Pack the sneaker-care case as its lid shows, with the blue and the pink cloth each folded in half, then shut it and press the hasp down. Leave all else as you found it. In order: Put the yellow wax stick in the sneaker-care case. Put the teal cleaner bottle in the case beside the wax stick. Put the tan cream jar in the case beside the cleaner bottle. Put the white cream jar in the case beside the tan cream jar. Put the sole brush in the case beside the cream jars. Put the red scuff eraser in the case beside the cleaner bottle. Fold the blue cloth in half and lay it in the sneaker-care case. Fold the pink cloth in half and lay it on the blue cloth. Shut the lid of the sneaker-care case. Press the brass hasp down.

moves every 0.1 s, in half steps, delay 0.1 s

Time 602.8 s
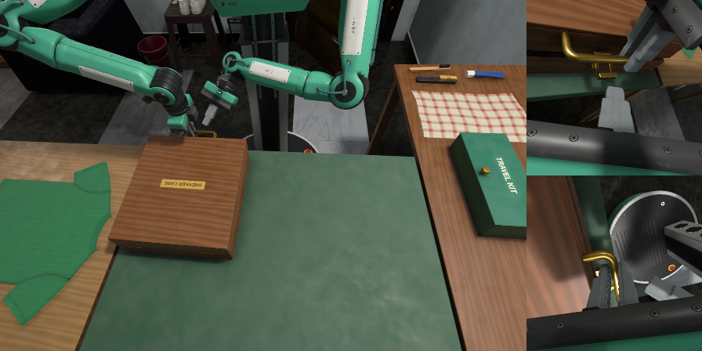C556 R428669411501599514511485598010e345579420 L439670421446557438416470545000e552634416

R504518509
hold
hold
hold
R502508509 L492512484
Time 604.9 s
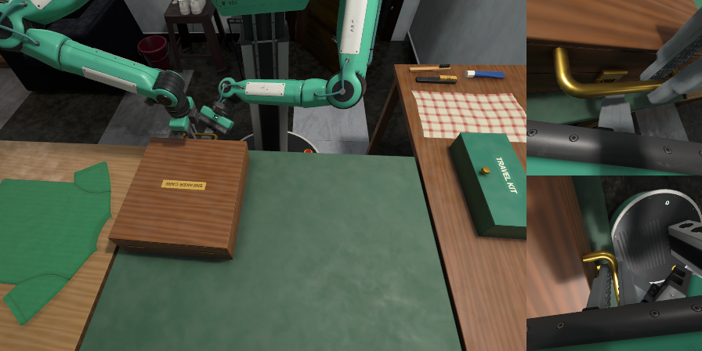C556 R429673412502599512511488599010e346581420 L434684408446557439416469546000e549633414

R502508507504502501510 L510492494
R503508503504502501506 L521482505e514496491
R502504499 L539472518e531496491
R502494499500500500500 L555470528e544496496
R502480500 L570474527e558496498
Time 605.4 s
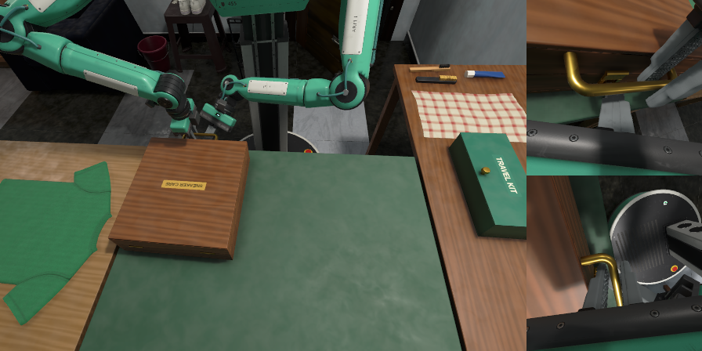C556 R429674412502599514511486598016e346582419 L438682409446557438416470545000e553633412

R500464500 L573478522500500500540e564494497
R497450497 L562484515500500500540e556494497
R494444492 L545488509500500500540e540494497
R484436480 L523494506500500500540
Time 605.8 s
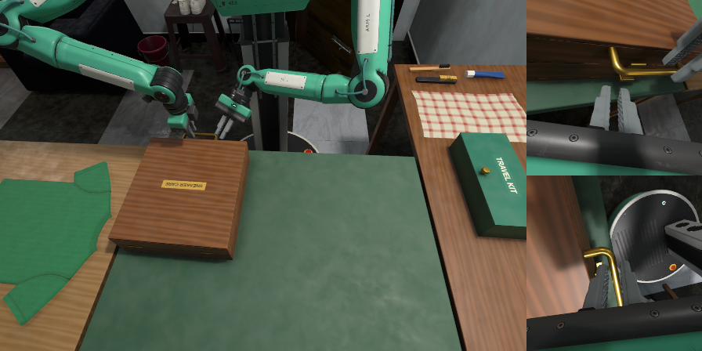C556 R429668411502599513511486598016e344578420 L451677413446557438416470545021e565632412

R475432467 L510498502500500500530
R469432460
R471436460500500500540 L501498502
R477448468500500500540 L501498502
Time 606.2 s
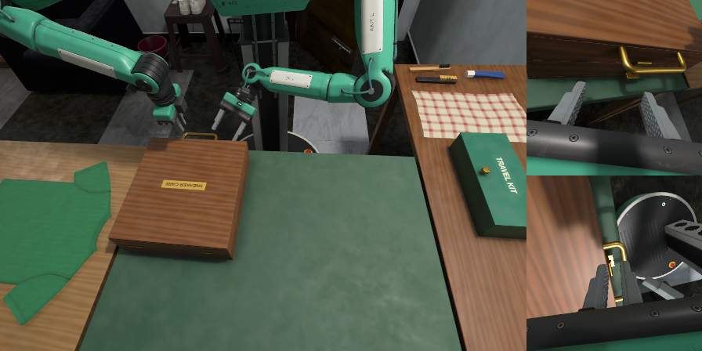C556 R425656407502599513511487598016e340569424 L454676413446557438416470545070e568631412

R485462478500500502540
R492480490500500502520
hold
hold
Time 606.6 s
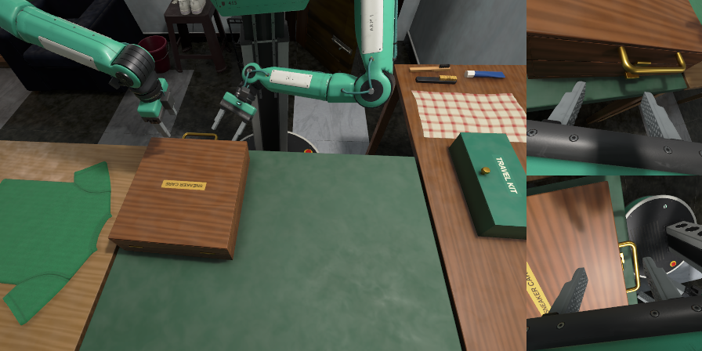C556 R420646400502599513511487598070e338564426 L454676414446557438416470545070e568631412

hold
L514494510
L531488518
L549482528e538496505
L558478532e544494504
